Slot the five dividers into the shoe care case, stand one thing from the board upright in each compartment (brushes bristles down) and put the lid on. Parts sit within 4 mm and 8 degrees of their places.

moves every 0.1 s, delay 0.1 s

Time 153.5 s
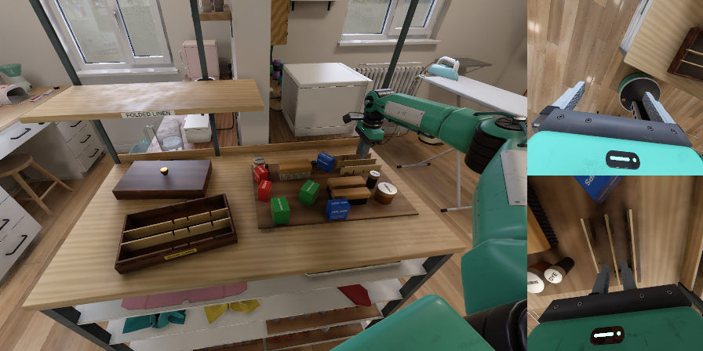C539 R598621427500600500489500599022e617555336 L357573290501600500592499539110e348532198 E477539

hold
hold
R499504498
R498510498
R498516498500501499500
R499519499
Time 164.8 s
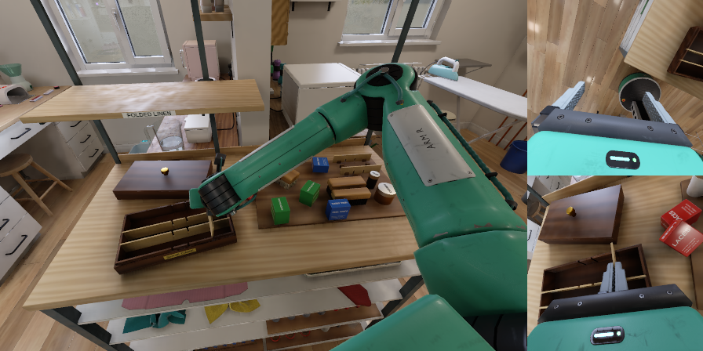C539 R460617365464569563593520531002e560537352 L357574290501600500592499539110e348532198 E477539

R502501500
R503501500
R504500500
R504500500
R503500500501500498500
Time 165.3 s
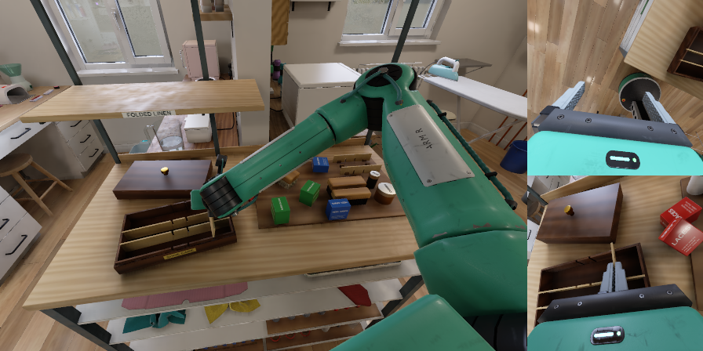C539 R461618365464569563593521531002e561537352 L357573290501600500592499539110e348532198 E477539

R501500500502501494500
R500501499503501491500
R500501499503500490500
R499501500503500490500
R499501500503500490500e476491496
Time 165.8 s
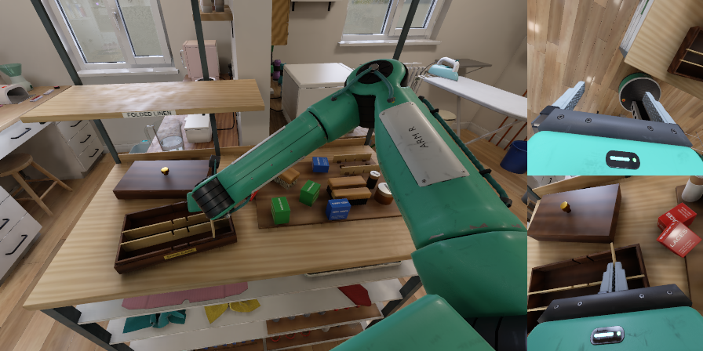C539 R460618365473571565595508531002e553534351 L357573290501600500592499539110e349532198 E477539

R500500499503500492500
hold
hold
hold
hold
